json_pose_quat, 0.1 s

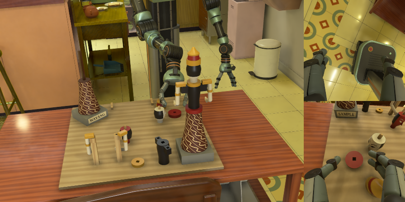R 722 -254 881, 69 -26 -68, -25 -96 11, 67, tips 0 -42 145, 12 42 147, -12 41 147. L 107 339 578, 29 -13 -95, 16 -97 19, 126, tips 0 75 145, 12 -74 147, -12 -74 147. Base. Camera 1926 -716 1571, -85 26 -46, 32 95 -6
{"right": {"position": [0.722, -0.254, 0.881], "rotation": [0.102, 0.912, -0.096, 0.387], "gripper": 0.067, "thumb": [0.000, -0.042, 0.145], "index": [0.012, 0.042, 0.147], "middle": [-0.012, 0.041, 0.147]}, "left": {"position": [0.107, 0.339, 0.578], "rotation": [0.082, 0.983, 0.095, 0.138], "gripper": 0.126, "thumb": [0.000, 0.075, 0.145], "index": [0.012, -0.074, 0.147], "middle": [-0.012, -0.074, 0.147]}, "base": [0.000, 0.000, 0.000]}

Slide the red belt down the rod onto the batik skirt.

{"right": {"position": [0.724, -0.254, 0.878], "rotation": [0.099, 0.913, -0.088, 0.387], "gripper": 0.068, "thumb": [0.000, -0.043, 0.146], "middle": [-0.012, 0.042, 0.147]}, "left": {"rotation": [0.081, 0.983, 0.095, 0.137]}}
